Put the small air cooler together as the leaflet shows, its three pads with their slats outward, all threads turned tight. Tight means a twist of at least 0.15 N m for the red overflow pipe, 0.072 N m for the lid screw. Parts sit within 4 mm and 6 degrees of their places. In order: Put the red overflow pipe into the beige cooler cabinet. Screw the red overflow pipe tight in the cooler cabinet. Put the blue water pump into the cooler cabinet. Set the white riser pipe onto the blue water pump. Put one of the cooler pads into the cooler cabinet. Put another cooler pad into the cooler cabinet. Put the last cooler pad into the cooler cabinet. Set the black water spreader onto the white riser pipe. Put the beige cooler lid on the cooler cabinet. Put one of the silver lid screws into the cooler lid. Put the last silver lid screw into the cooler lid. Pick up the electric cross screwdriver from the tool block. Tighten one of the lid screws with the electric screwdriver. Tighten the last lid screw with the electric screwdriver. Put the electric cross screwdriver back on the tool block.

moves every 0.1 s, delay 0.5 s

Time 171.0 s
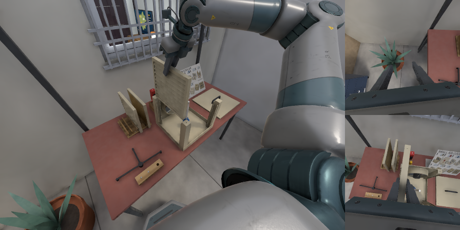C547 R495563386471589535577500564020e599514353 L345601266467591526561500580069e347549167

R503506497
R503506496499500499500
R503506496
R502506497
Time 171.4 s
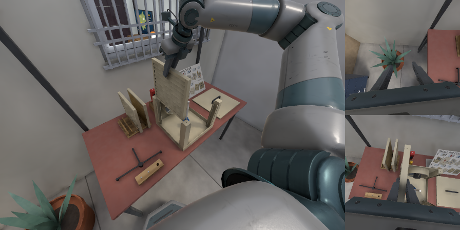C547 R495565385471589535577500564020e598515353 L345601266467591526561500580069e347549167

R501506498
hold
hold
hold
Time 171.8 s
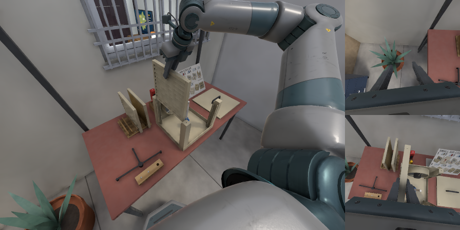C547 R495567385471589535577500564020e599516354 L345601266467591526561500580069e347549167

hold
hold
hold
hold
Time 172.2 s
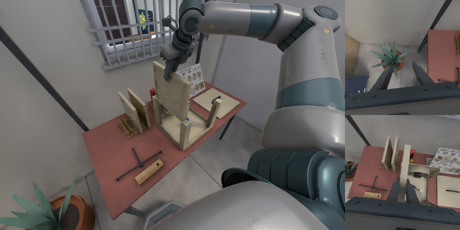C547 R495569385471589534577500564020e599517354 L346601266467591526561500580069e347549166

R501499498
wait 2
R500506499
R499514501498500499500
R498521502497500498500
R498524503
R498528502498500498500e494508506
R499533500498500499500e496510505
R500543500e498515506
R500554499e499521507
